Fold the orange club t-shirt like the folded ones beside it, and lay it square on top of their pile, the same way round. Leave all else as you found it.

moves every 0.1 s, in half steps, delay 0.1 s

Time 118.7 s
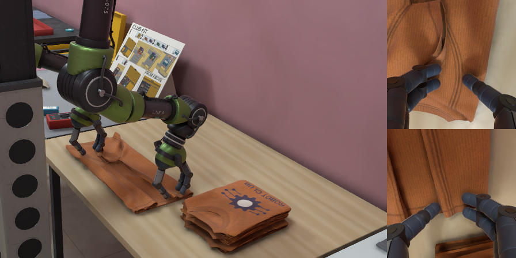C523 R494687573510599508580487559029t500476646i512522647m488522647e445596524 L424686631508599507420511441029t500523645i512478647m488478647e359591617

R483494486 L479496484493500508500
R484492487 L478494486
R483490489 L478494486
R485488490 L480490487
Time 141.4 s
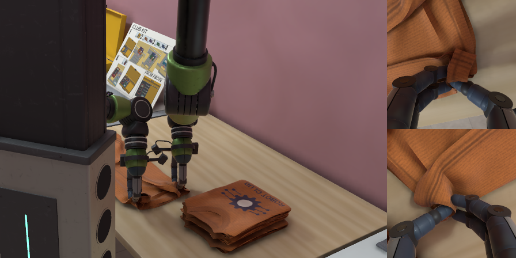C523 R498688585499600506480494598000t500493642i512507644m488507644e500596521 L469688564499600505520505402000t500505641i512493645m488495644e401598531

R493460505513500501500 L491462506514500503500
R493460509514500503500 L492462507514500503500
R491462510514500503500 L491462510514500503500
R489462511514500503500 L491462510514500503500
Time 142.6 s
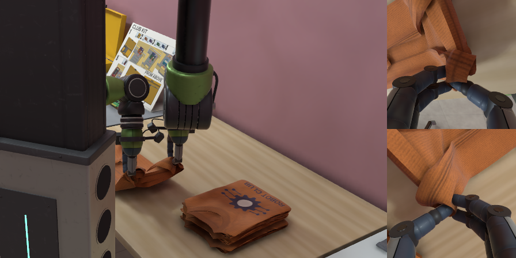C523 R494671591494596527481472594000t500493642i512507644m488507644e501598508 L464671569494596527519528406000t500505641i512493645m488495644e392598524

hold
hold
hold
R498494501503500501500 L498492501503500501500
R495486504507500502500 L496484501507500502500
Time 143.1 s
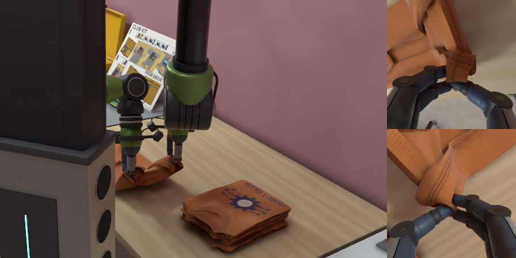C523 R493670592494596529481471594000t500493642i512507644m488507644e501598507 L464670570494596529519529406000t500505641i512493645m488495644e392598524

R494478507510500503500 L495476504510502503500
R492474507512500502500 L492472507512502502500
R492472507512500502500 L492472507512500504500
R490472508512500502500 L490470508512500504500
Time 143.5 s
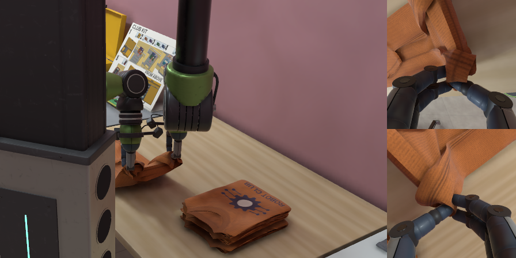C523 R493667593493594533482466592000t500493642i512507644m488507644e501598506 L463667571493594533518534408000t500505641i512493645m488495644e391598523

R492472507512500502500 L492474507512500504500
R491476506512500502500i500480490 L494476507512500502500
L495484504
R496492501
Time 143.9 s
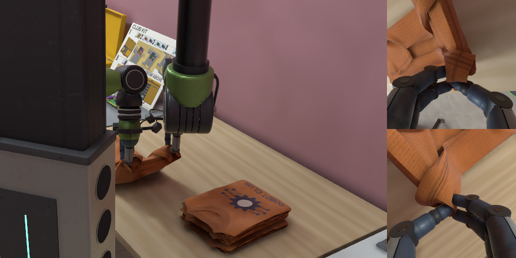C523 R491663594492592539482460590000t500493642i512507644m488507644e501598503 L462663572492592539518540410000t500505641i512493645m488495644e389598523

hold
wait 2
R499498498
B502503500
B509510500
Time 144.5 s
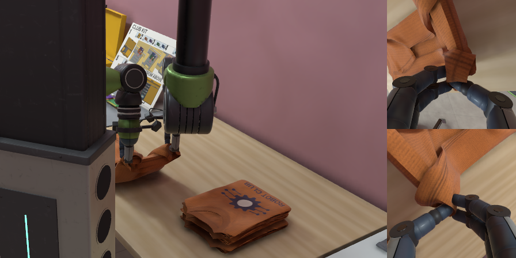C523 R491662595492591540482459589000t500493642i512507644m488507644e501598503 L462662573492591540518541411000t500505641i512493645m488495644e389598522

B518521500
B527532501
B534541501
B540547501
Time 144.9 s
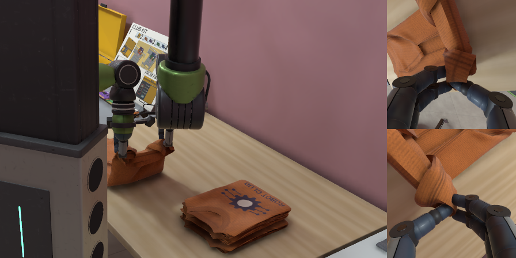C523 R484662604492591541482459589000t500493642i512507644m488507644e496598510 L455662582491591541518542411000t500505641i512493645m488495644e383598530

B542549500
B541548501
B538545501
B532539501
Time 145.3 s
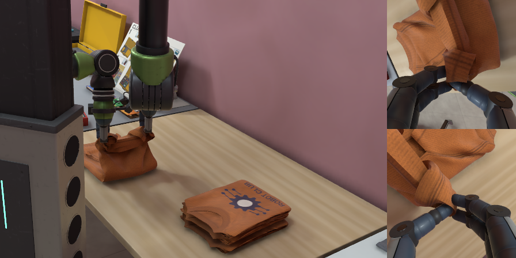C523 R468662627492591540482459590000t500493642i512507644m488507644e481598532 L438662605492591540518541410000t500505641i512493645m488495644e368598551

B525530500
B516519500
hold
hold
